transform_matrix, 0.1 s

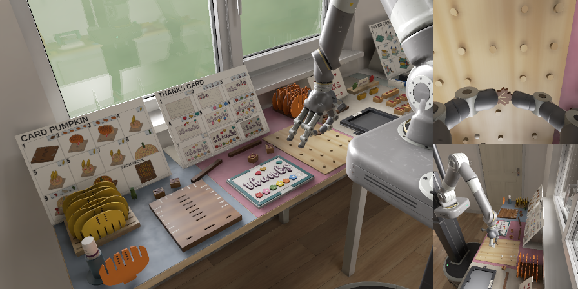R 529 -129 66, 1 4 -100, 2 100 4, 16, tips 0 -22 158, 30 104 172, 0 17 160, -30 107 170. Base. Camera -277 681 701, 78 -37 -51, -48 -87 -10
matrix: -1.000 0.023 0.012 0.529 0.024 0.999 0.044 -0.129 -0.011 0.044 -0.999 0.066; gripper: 0.016; thumb: 0.000 -0.022 0.158; index: 0.030 0.104 0.172; middle: 0.000 0.017 0.160; ring: -0.030 0.107 0.170
base: 0.000 0.000 0.000

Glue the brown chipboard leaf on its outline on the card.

matrix: -0.911 0.412 0.023 0.508 0.413 0.910 0.042 -0.092 -0.003 0.047 -0.999 0.066; gripper: 0.002; thumb: 0.000 -0.019 0.157; index: 0.030 0.103 0.172; middle: 0.000 0.013 0.158; ring: -0.030 0.105 0.171
